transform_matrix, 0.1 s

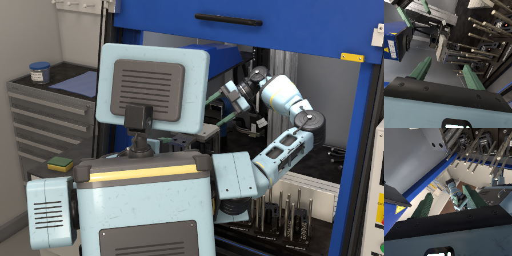R 505 -273 337, -2 84 -55, -60 -45 -67, 77. L 387 -95 258, 78 -55 -29, -26 14 -95, 77. Base. Camera -1259 38 1083, 91 -12 -41, -14 -99 -2
right matrix: 0.803 -0.596 -0.017 0.505 -0.315 -0.447 0.837 -0.273 -0.507 -0.667 -0.547 0.337; gripper: 0.077
left matrix: -0.568 -0.261 0.780 0.387 -0.822 0.141 -0.552 -0.095 0.034 -0.955 -0.295 0.258; gripper: 0.077
base: 0.000 0.000 0.000

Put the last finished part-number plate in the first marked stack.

right matrix: 0.802 -0.596 -0.016 0.505 -0.315 -0.447 0.837 -0.273 -0.506 -0.666 -0.547 0.337
left matrix: -0.566 -0.262 0.781 0.386 -0.823 0.140 -0.550 -0.093 0.035 -0.955 -0.295 0.259
